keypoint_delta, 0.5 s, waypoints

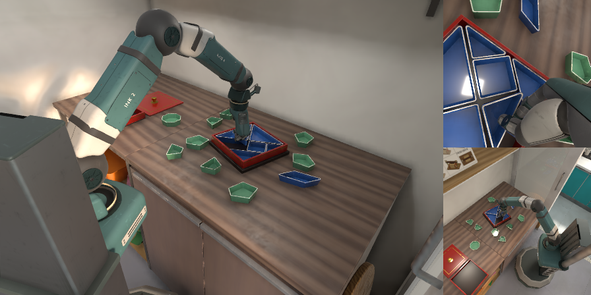R 61 559 916, -25 81 53, 28 58 -76, 0, tips 34 49 120, 20 51 123, 5 41 66. Base. Camera 640, 1 56 83, 100 -1 0

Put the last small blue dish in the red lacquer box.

R502524508497506489494504487t496505498i500497499m500500501 B500500500
